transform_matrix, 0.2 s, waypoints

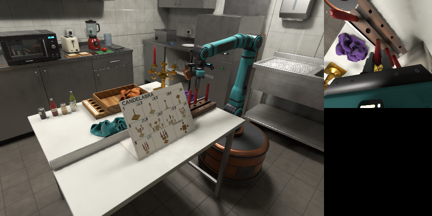R 210 471 187, 0 0 -100, -73 68 0, 20. Base. Camera -337 1586 663, 53 -70 -47, -79 -61 2
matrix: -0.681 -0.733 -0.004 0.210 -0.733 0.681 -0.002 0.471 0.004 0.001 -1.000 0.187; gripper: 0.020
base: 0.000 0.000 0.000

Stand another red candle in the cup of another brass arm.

matrix: -0.681 -0.732 -0.004 0.214 -0.732 0.681 0.000 0.471 0.003 0.003 -1.000 0.196; gripper: 0.000
